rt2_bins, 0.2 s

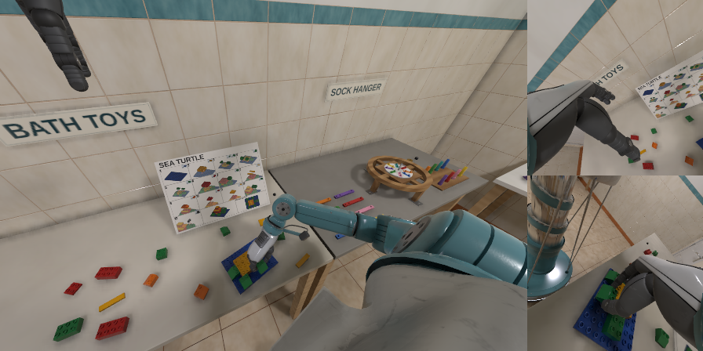R 330 -222 49, 0 0 -100, 2 100 0, 15, tips 15 26 124, 16 67 125, 7 44 63. L 472 -32 598, 0 0 -100, -100 0 0, 96, tips 15 12 123, 21 -106 124, 4 -106 125. Base. Camera 110 -55 635, 61 -50 -62, -63 -77 0

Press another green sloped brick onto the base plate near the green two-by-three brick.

0 128 128 121 128 128 128 254 128 128 128 128 128 128 128 128 128 128 128 128 128 128 128 0 128 128 128 128 128 128 128 128 128 128 128 128
